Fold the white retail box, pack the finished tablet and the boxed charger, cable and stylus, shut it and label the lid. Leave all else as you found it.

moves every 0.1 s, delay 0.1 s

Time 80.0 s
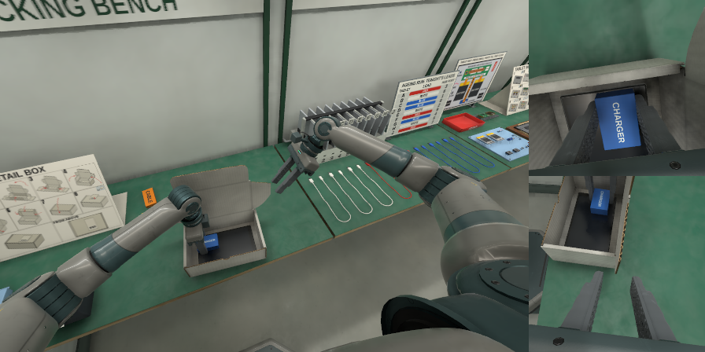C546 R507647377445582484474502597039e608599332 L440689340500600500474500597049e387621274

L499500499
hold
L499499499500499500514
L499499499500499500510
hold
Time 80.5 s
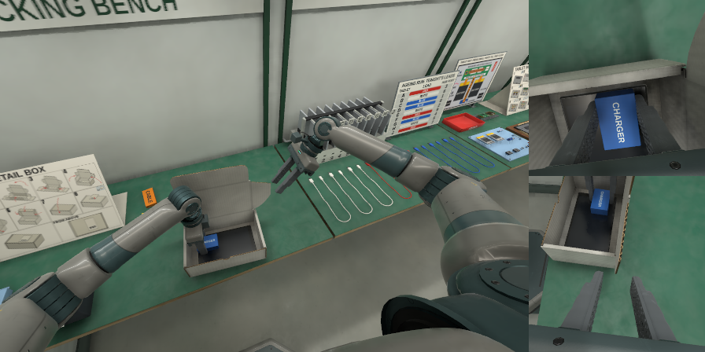C546 R507647377445582484474502597039e608599332 L440689340500600500474500596049e387621274

hold
hold
L500499499
L500487499
L500464499e493485509
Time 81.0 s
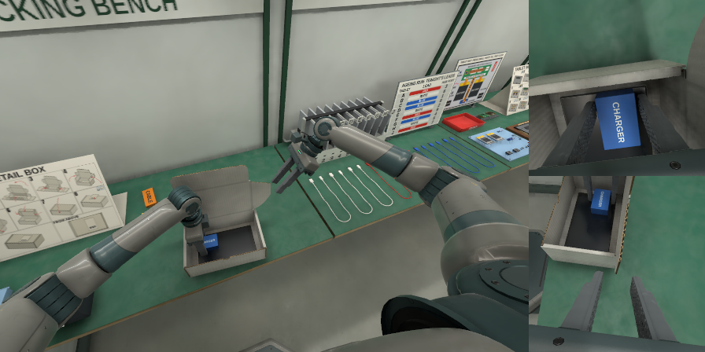C546 R507647377445582484474502597039e608599332 L440689340499600500473500596059e387621274

L495444497501503501500
L486433494501508503500
L469439487503516507518
L449452479504526512500
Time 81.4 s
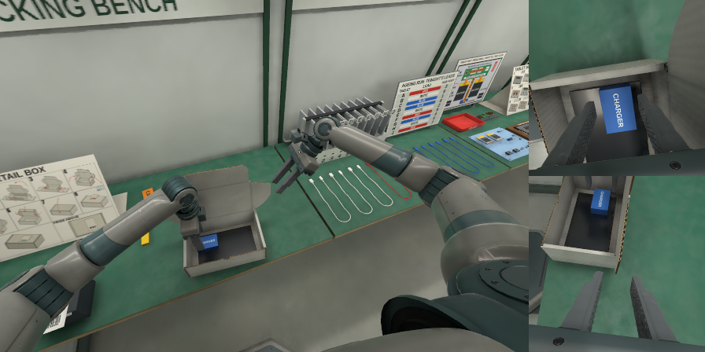C546 R506648377445582484474502597039e608599332 L438673340498600501477498597059e381614276

L431466474506534515500e445464476
L422477474506539517500e440462466
L420485485506537517500e444463462
L423493500505533515500e455468465
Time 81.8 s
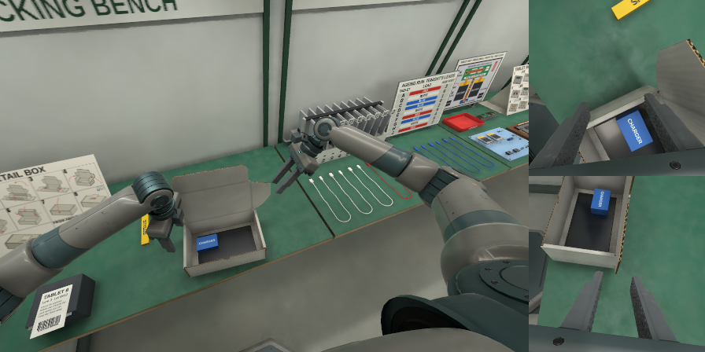C546 R507647377445582484474502597039e608599332 L417661333484598512515491598077e363602266

L427502520504527513500e468475474
L432509539503521510500e481481486
L439516554503518509500e494488500
L447518565504518508500e504492512
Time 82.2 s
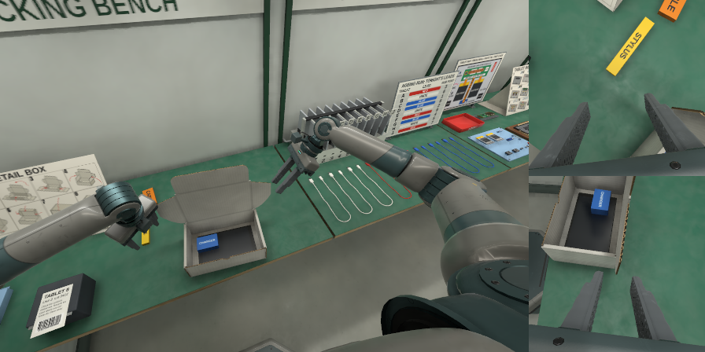C546 R507647377445582484474502597039e608599332 L394662339476594522545491589077e355595260

L456520573505520509500e513497523
L465521579505523510500e520500530
L471521583506524511500e527502537
L476521585506525512500e533503540
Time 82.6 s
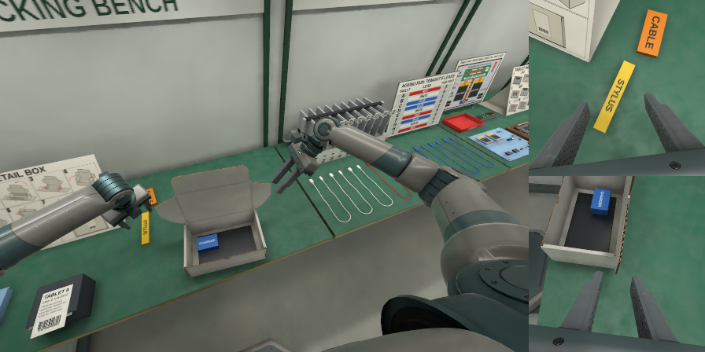C546 R507648377445582484474502597039e608599332 L380669362473591531564493576077e360594268

L478525581506524511500e538506541
L481531572506522510500e543512540
L486531553505517508500e539513531
L493521531
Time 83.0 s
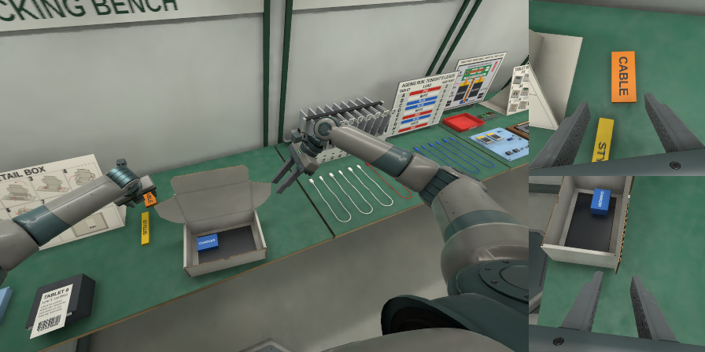C546 R507647376445582484474502597039e608599332 L372677385472587542581498559077e368595278

L498509513
hold
hold
hold
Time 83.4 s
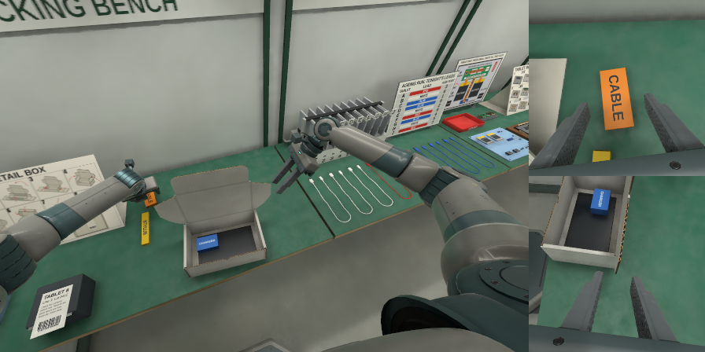C546 R507648376445582484474502597039e608599332 L370682393472584547586500551077e374597282

hold
hold
L500499499
L500500499
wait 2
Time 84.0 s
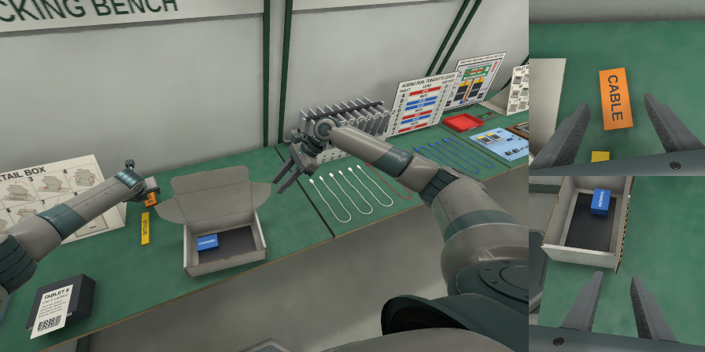C546 R507648376445582484474502597039e608599332 L371683393472584547586500552077e375598282

L500499499
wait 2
L499504498500501500500
L497509498
L497518498
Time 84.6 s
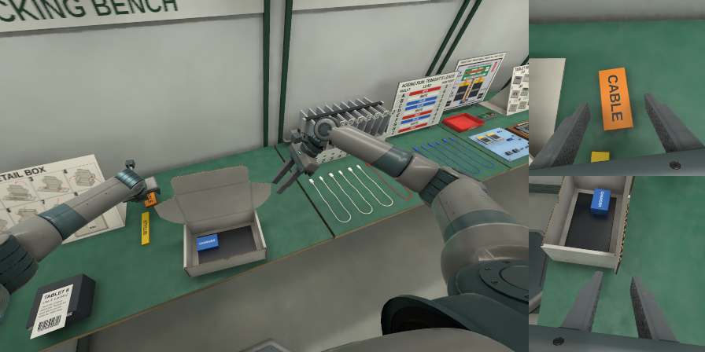C546 R507648376445582484474502597039e608599332 L370684393472584547586500551077e375598282

L498522498
L500519498
hold
hold
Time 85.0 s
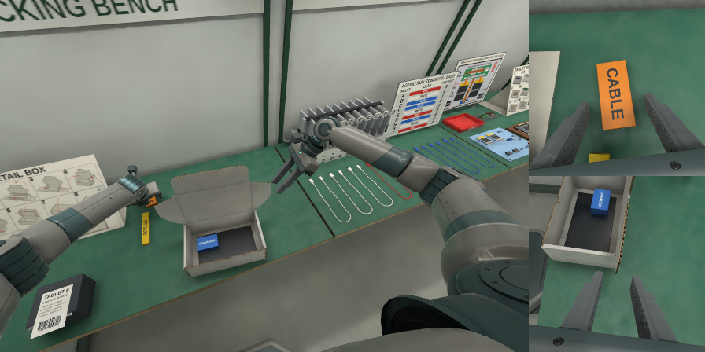C546 R507648376445582484474502597039e608599331 L370691393472584547586500551077e378602283

hold
hold
L500499499500500500460
L500499499500500500460
L500499499500500500468
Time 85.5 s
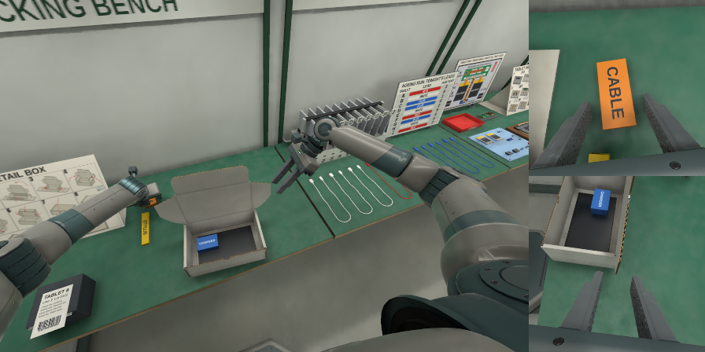C546 R507648376445582484474502597039e608599332 L370691393472584547586500551057e378602283

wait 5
L499498498
hold
hold
hold
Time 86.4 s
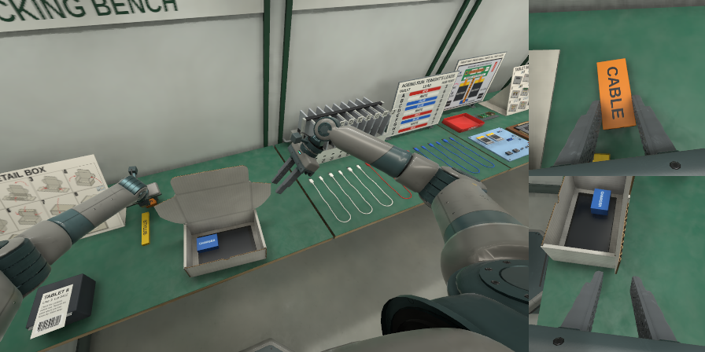C546 R507648376445582484474502597039e608599332 L370691393472584547586500551043e378602283

L504482486
L508467473500501500500
L512460456500502500500e454484465
L516465444500504500500e453484460
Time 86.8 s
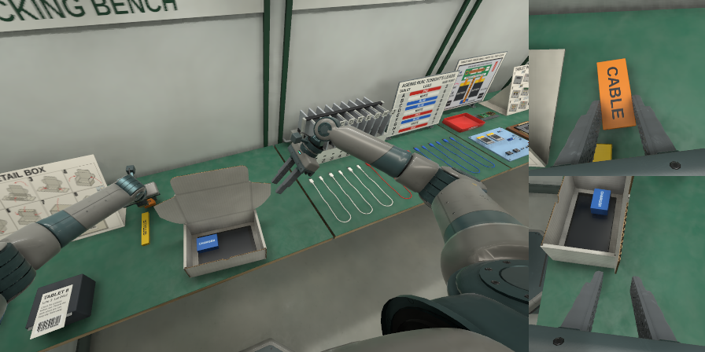C546 R507648376445582484474502597039e608599331 L372683387472584547587500550043e370599276

L519473436500504499500
L521478432499505499500
L522479431499504499500
L523479431499505500500e471492458
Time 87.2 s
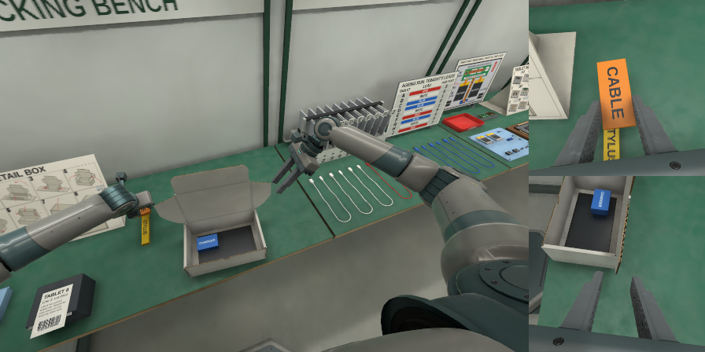C546 R507647377445582484474502597039e608599332 L377675370475584549589500546043e359596265

L523479432500505500500e474491459
L524480432499505500500e477491462
L528481436499505499500e482493467
L533482440499505499500e488497474
